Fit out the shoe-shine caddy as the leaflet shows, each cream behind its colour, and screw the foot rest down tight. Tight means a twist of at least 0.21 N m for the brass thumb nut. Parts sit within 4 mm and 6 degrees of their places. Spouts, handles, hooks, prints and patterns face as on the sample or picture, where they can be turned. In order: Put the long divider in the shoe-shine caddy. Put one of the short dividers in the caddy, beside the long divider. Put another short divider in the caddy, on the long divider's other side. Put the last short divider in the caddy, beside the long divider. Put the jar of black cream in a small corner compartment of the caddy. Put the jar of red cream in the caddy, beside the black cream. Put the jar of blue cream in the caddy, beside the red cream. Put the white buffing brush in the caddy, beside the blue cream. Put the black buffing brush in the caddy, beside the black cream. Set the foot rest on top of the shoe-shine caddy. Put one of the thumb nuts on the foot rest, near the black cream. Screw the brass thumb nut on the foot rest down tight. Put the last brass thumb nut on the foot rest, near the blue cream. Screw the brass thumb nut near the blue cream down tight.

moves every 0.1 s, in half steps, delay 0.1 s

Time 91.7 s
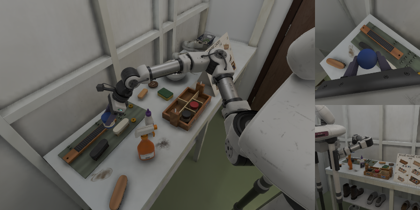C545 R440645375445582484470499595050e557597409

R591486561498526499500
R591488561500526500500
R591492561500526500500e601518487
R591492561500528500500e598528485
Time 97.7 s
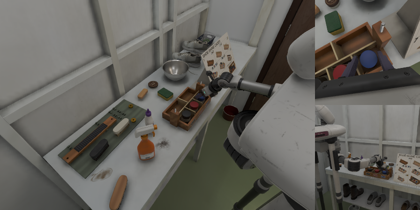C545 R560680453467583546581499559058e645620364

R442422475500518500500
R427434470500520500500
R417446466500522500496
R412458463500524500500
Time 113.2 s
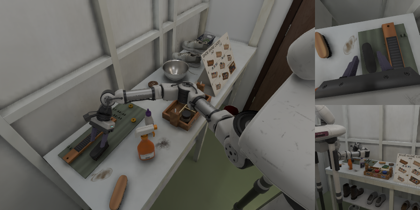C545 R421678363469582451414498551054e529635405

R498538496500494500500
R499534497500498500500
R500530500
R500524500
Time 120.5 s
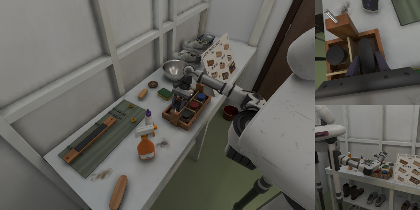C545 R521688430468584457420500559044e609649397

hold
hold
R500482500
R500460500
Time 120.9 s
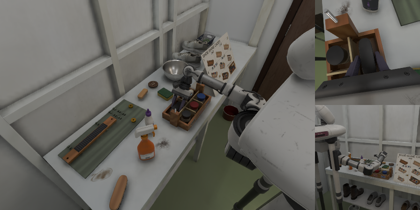C545 R521688430468584457420500559044e609649397

R496436500
R491422496
R479412491
R464410486
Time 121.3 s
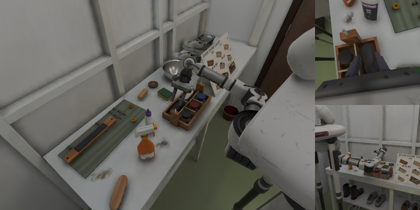C545 R519674430468585457420500560044e608643399

R446416480501498498500
R434426474503498499522
R421440468503500499500
R413452465
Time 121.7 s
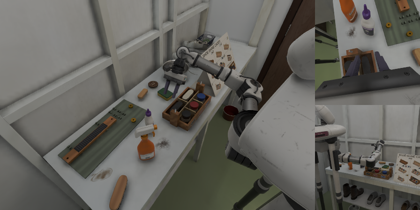C545 R507657425469585458419499559044e602634405

R407464464501500498500
R405474463501498498500
R403482462
R401486462502500501500
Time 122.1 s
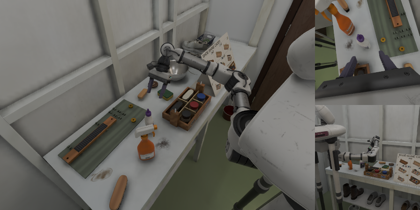C545 R487649417471586459419500558066e588627410

R401494462503500499500
R400498459
R400500459503498499500
R402504461
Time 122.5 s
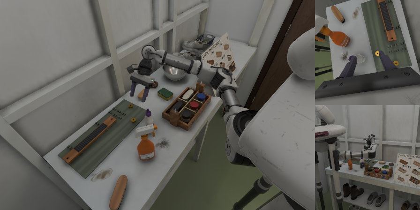C545 R465648408471587460418500558066e570623413

R401506462
R401510462503500499500
R402514461
R402518461503500499500
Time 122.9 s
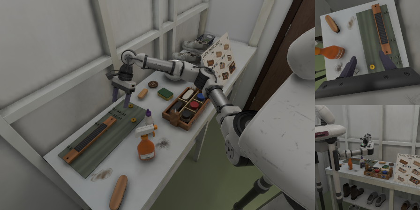C545 R444649400472588461418500557066e550621412

R403524462
R403528462503498499500
R408538465
R413548465503500499500
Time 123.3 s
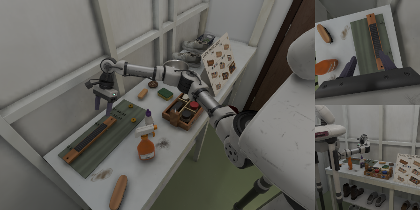C545 R423655391474589462417500556066e530621406

R421562468
R432574473
R451580480502500501500
R470578488
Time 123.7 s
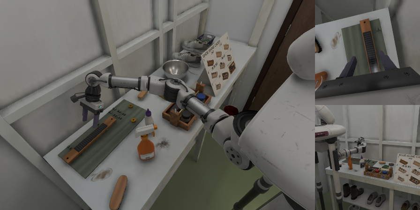C545 R407668385474589462417499556066e514625397

R486562496
R494544498501500498500
R498528499
R500518500
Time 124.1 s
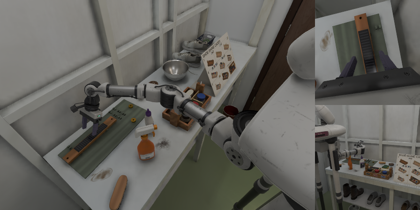C545 R404680383475589463417500556066e509631393

R501508503
hold
hold
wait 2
R501516498501500503500
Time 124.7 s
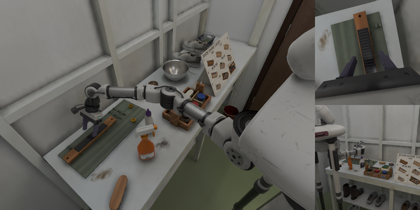C545 R404682384475589463417499556066e509632393

R502534497
R502542497501500503500
R501540498
R501536498
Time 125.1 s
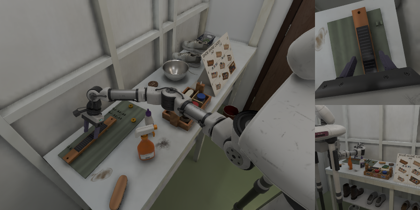C545 R404687383473589464417498556066e510635394

R500530500
R501518498
R500506500
hold
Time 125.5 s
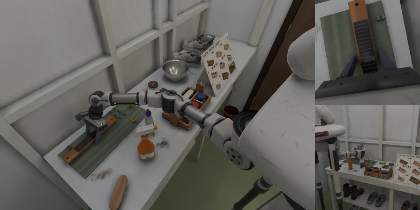C545 R404694383473589464417498556066e511638393

R500498500500500500460
R500500500500500500460
R500500500500500500460
R500500500500500500460
R501500498500500500460
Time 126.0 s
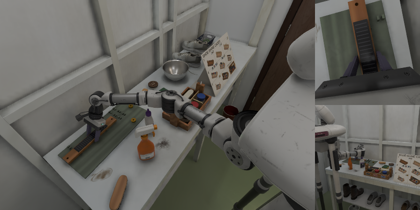C545 R404694383473589464417497556048e511638393

R500500500500500500490
R500500500500500500490
R500500500500500500490
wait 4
R500482500
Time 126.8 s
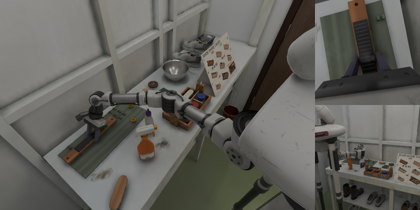C545 R404694383473589464417498556047e511638393

R500460500500502500500
R502432504500514500500
R507416507500528500500
R516404513499538502500
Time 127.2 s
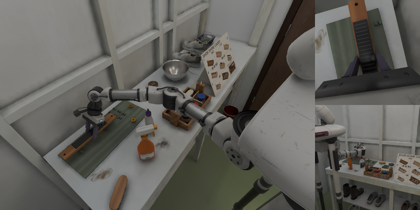C545 R405684383470589466421498562047e512634395

R528402516499544502500
R541406522497548501500
R554412527498550499500
R565422532498554499500
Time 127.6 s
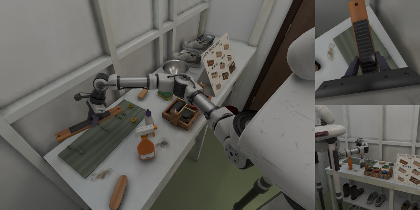C545 R412664387460589477446498584047e524623403

R575432534497556501500
R585444538497558501500
R590452541498560499500
R593460543498562499500
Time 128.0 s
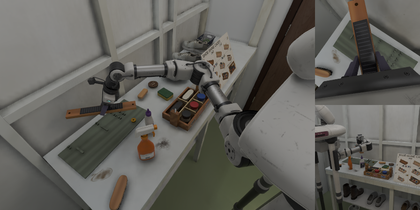C545 R429650395454588495486498599047e543611409

R598466544498562499500
R601472546498564499500
R603478547498566499500
R604484545499566502500
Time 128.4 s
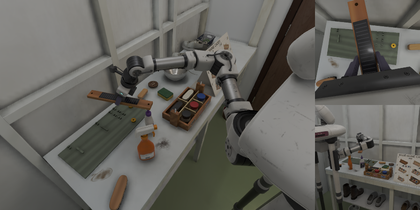C545 R450644405456588516533499595047e563600410

R604488545500564500500e575478487
R607490545498566499500e566498490
R608494546498566499500
R609498544498566499500
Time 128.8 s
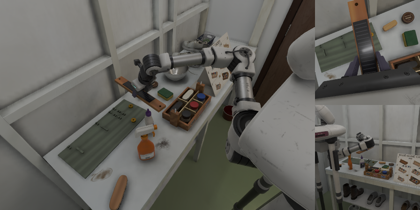C545 R470642413466588532569500573047e580594407

R609500541498564499500e557500485
R609500541498564499500e556520491
R608502543498564499500e555510485
R609506541498562499500
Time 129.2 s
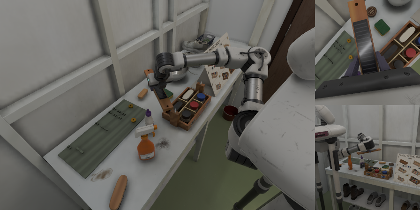C545 R496642423487589545596501527047e593594403

R610508540500560500500
R608514539500558500500
R607522538498556499500
R602532534498552499500
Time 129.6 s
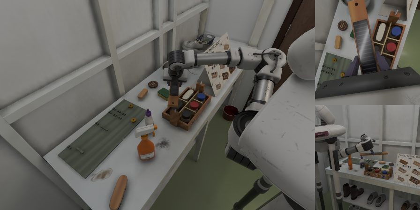C545 R517643431505589546599501488047e605593398

R595542530498550499500
R578556524500544500500
R555564519501536498500
R530556509501526498500
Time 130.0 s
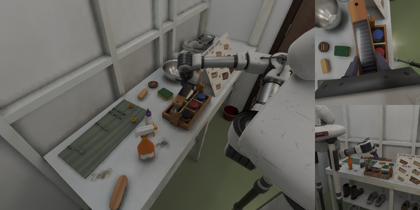C545 R538655438522589540587501450047e613596394

R511542502500518500500e493506507
R503526499e492498505
R500516500500502500500
hold
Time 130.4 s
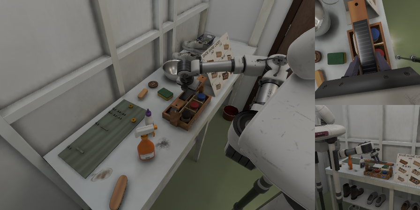C545 R541663439527589537580501441047e612598395

hold
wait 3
R500502500
R498506499
R497508498499502497500
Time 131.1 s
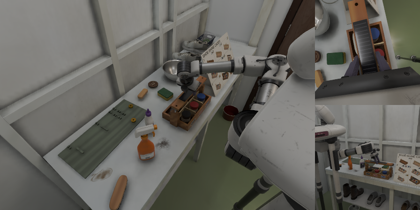C545 R541664439527589537580500441047e612599396

R496510500
R497510501
R498510499
R501510498
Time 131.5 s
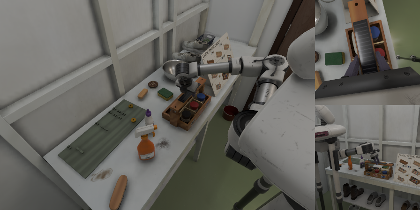C545 R540666439529589537580499440047e611600397

R501512498
R500514500
R498514499
R498512499
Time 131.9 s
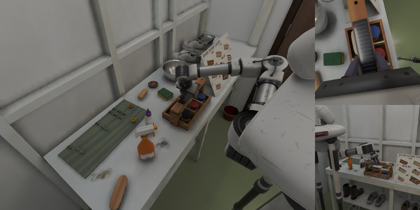C545 R540668439529588538580499440047e611601397

R498512499
R500500500499500502500
hold
hold
